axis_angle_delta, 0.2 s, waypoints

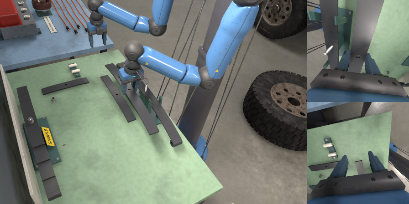R 351 -410 992, 0 0 -100, -100 0 0, 62. L 365 11 1013, 0 -11 -99, 100 -1 0, 44. Base. Camera 742 734 1775, -41 -57 -71, -87 49 10

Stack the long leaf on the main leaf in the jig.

right position: 0.0 0.1 0.0; rotation: -0.24 -0.97 0.00 0.1
left position: -8.4 -1.3 1.6; rotation: -0.14 0.08 -0.99 1.3; gripper: 3.4
base: 0.0 0.0 0.0
